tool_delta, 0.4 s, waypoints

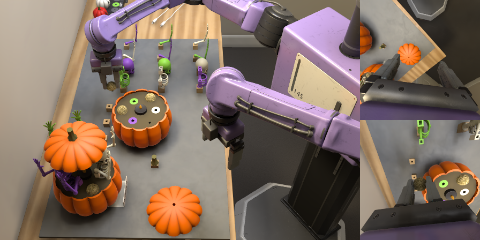R -238 933 951, -1 100 -1, 100 1 9, 30. L 85 808 593, 0 100 0, 54 0 -84, 94. Base. Camera 1100, -1 76 65, 100 2 0

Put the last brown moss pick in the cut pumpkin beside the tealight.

R393592483499500457498 L500501500500500500500
